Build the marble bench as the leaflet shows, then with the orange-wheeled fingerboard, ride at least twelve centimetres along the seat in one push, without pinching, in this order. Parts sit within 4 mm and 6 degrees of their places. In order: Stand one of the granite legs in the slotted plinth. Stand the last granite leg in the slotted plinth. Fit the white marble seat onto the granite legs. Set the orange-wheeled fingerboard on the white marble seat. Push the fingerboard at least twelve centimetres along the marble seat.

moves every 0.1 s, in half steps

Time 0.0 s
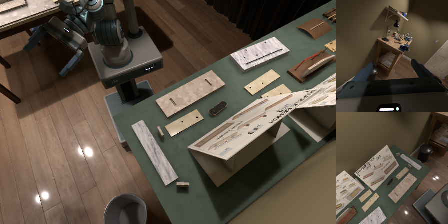C561 R402608353442524422421458545110e424563480

hold
R506502494501494498500
R517506487501486496495
R531510477504476495500
R542514470504468493497
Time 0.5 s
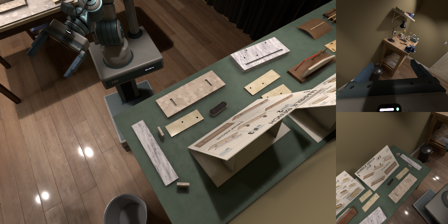C561 R406609349453527416416459535102e422563481

R547516467505462491500
R549520468505460491496
R548522470505460491500
R549524472507460492497
R548526476507458492500
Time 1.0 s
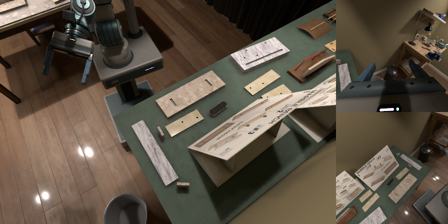C561 R419614342486534407406465502095e416562478

R547528478506458494497
R547532480506460494500
R548532482508460494497
R547532484508460494500
R547534486508460494496e390524438
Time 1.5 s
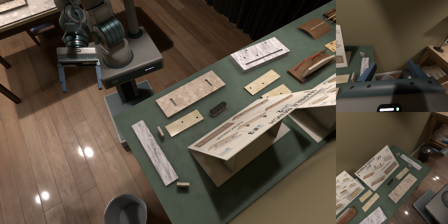C561 R431622337521539410410471467085e394564467

R546538488508460496500e392532431
R547540490509460497497e404536428
R547540492509460497500e421534427
R545540492511460497497
R544540494511460499500e458522429
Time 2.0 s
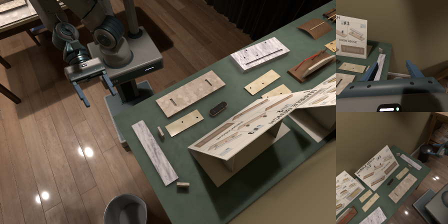C561 R443632334551545427427478435079e371572449

R544540495510460501497e477516429
R546540496510460501500e492508430
R543542497509462503497e503502427
R542544499509462503500e514498427
R540544499511460506497e529492425
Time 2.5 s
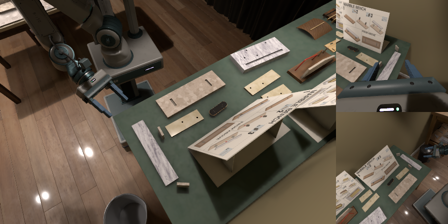C561 R454643334571552453454483413070e369574430

R540544499511460506500e538492424
R539544498510462508500e540494423
R538544500510462508500e545496422
R536542499510462509500e549500421
R539542498509462511500e553502423
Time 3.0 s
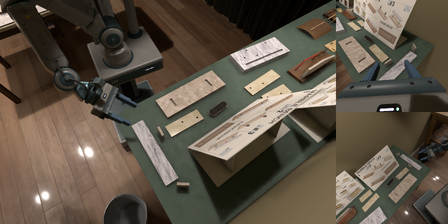C561 R464654333579560484488490401070e379573410

R537542497507462511500e547512421
R537542497506462513500
R535544497506462513500
R533542496506462515500
R534542494503462516500
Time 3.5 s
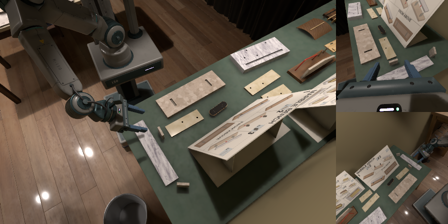C561 R473665333572568514522496403070e389579390

R532536494501464515500e554524438
R530532493502468513500e563516449
R523524495501474511500e561508463
R516518495499482508500e550504477
R509510499499490504500e532502487
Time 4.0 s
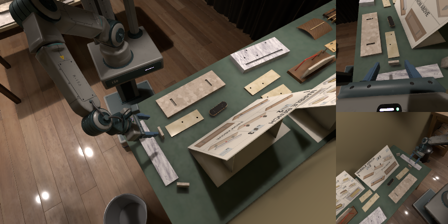C561 R479672331560574530545500411070e403583378

R504504499499496502500
R500500500
hold
hold
R502510501501500496500
R503526499504500493500
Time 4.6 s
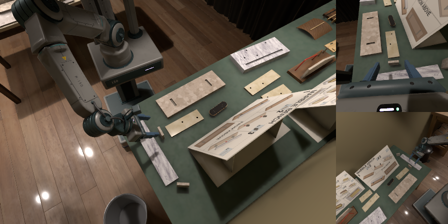C561 R479672331560574530545500411070e404583377

R503544497506500487500
R503550497507500485500
R504546499506498487500
R503536497506498489500
R503522499
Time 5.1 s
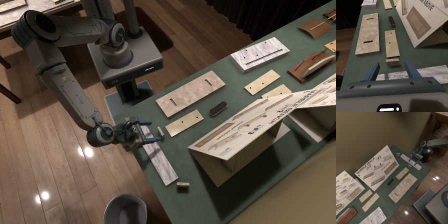C561 R480683331567565535547500412070e399595369

hold
hold
R500500500
hold
hold
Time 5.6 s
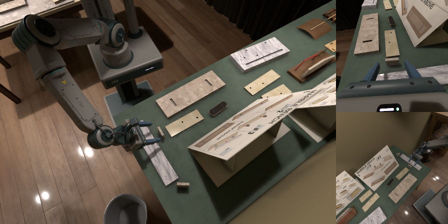C561 R480684330568565535546500411070e399596368

R513514506500500500497
R523528512500500500494
R530540516
R528538516
R525532513
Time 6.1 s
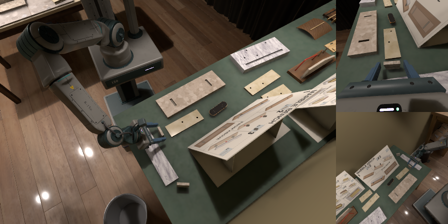C561 R486692334568564536547500412064e400599365

R518524508
R509514505
hold
hold
R500498500500500500497
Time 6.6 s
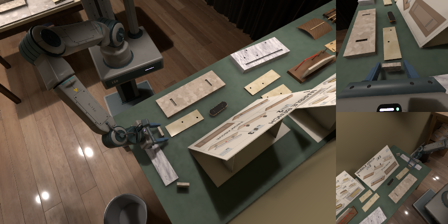C561 R488694334568565535546500411063e401601364

hold
R500500500500500500460
R500500500500500500460
R500500500500500500490
R500500500500500500490
R500500500500500500490
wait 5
R501476503e505480510
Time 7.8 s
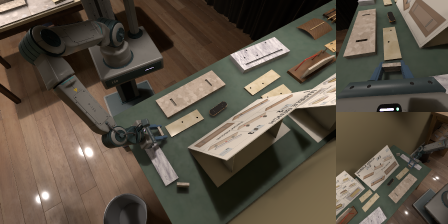C561 R488694334568564536546500411045e401601364

R505454510e508464521
R515440539500498500500e506450534
R523446571501496498500e503446541
R531456592501494498500e505448542
R534472602500492500500
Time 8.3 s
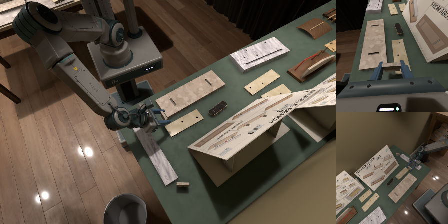C561 R493681349567564537549500413045e403589372

R535490604500492500500
R536502602500494500500
R531510592502494501500
R527516578502494501500
R517522550
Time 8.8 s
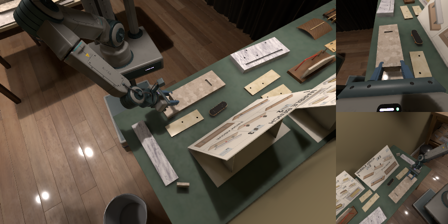C561 R501683372564565541554500416045e405585376

R508524526
R501518509
hold
hold
hold
R498506499498500499500
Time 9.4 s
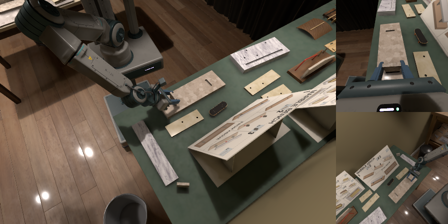C561 R501686374564564541554500416045e405587374

R498512499
R498516499
R500514500
R500512500
R500512500
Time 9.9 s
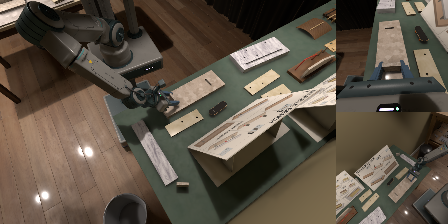C561 R501689374565565541554499416045e405589372

R500512500
R500512500
hold
hold
R500502500500500500522
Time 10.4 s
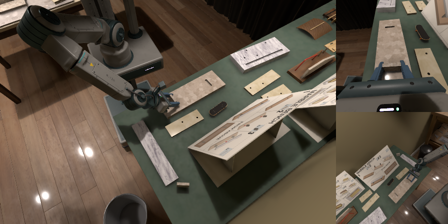C561 R501691374565564541554500416045e405591370

hold
R500502500
hold
R500500500
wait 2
R501474498
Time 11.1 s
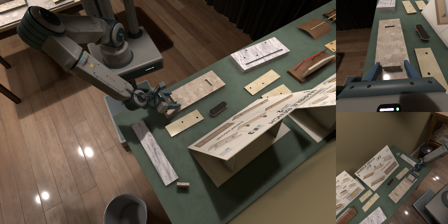C561 R501692374565564541554500416067e405591370

R501448492500502500496
R499432464500506500500
R500432430501512498495e501464534
R499442403501518498500
R495458393501520498495
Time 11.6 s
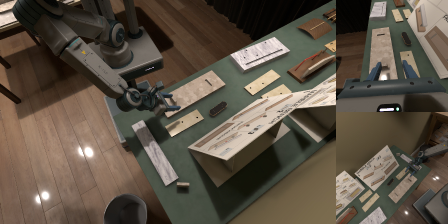C561 R501676359569564535545499411054e405583378

R492474386503522497500
R491486381501522496495
R489496380501522496500
R490502383501522498496
R488510382501522498500e509536465
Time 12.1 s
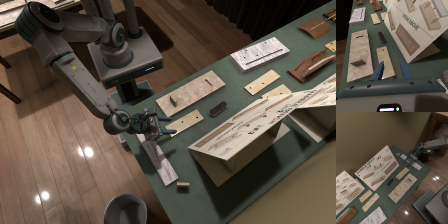C561 R498674329575562522528500404045e404589372

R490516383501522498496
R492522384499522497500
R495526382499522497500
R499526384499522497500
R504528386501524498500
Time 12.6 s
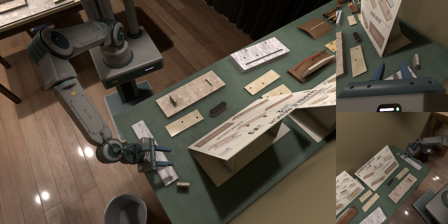C561 R497679299579560508510500400041e408602362

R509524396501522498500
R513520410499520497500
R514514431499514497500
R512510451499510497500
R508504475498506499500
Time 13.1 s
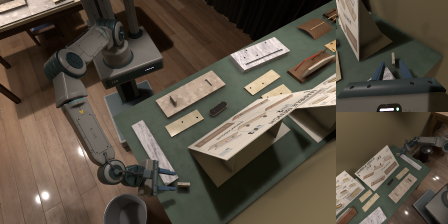C561 R500684281581559498497500400041e415614354

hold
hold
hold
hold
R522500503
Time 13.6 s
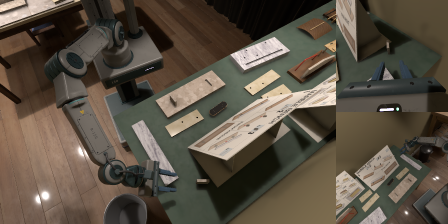C561 R500684281581559497496500400041e415615354

R542502506500498500500
R563504508500496500500
R565502507500496500500
R555500506
R539502504500498500500
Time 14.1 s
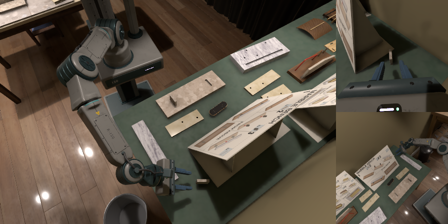C561 R515684282581559499499500400041e424617353

R518502502
R506500500
hold
hold
R520512502500500500493
R539526502500500500487
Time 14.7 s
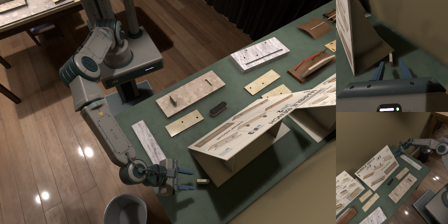C561 R517685282581559499499500400041e426618352

R553538505
R550538502
R540530501
R529524501
R515512501
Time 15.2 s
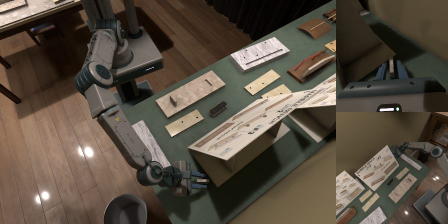C561 R528693283581559499499500400028e434626351

hold
hold
R498500499500500500497
hold
R500500500500500500474
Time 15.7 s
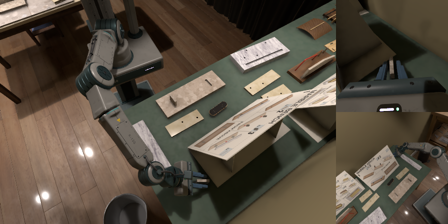C561 R529694283581559499499500400011e435626350

hold
hold
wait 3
R494478504500504500500e496472507
R489456509500510500500
R478450516500524500500
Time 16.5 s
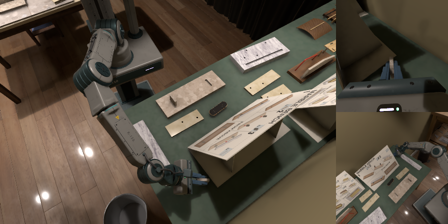C561 R528690284581559497496500400009e433621352

R469464523500534500500
R463474530500540500500
R462478532500540500500
R466484533500540500500
R468490532500540500500
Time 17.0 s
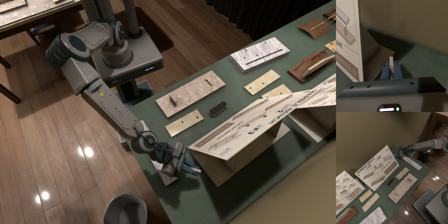C561 R519683291575559470464500407009e419603359

R470492532500542500500
R470496532501542498500e443502506
R472498535500542500500e445516501
R472500535502540501500e459518497
R475500536500540500500e477512499
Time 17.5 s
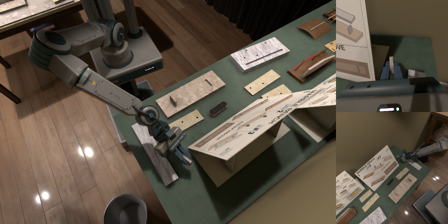C561 R512682300560559446433500426009e406603361

R477500537500542500500
R479504539500542500500
R482504541500542500500
R484506543500542500500
R486504544500542500500
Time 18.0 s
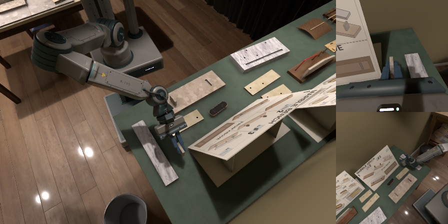C561 R506683310537559428411500455009e409603361

R487502544500542500500
R489502545500542500500
R492502544501538503500
R495502540501534503500
R496500530500526500500
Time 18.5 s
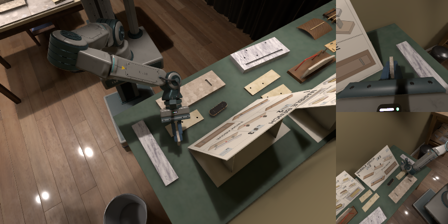C561 R503683321511559420401500487009e422602360

R498500520500518500500
R499500510500510500500
R501500504
hold
hold
R500500500 B500500501
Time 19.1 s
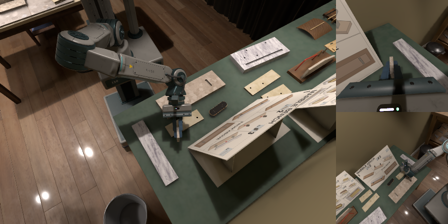C561 R503683324504559419400500496009e427602360

B498500508
B495500520
B490500537
R503498503 B486499552
B483499564
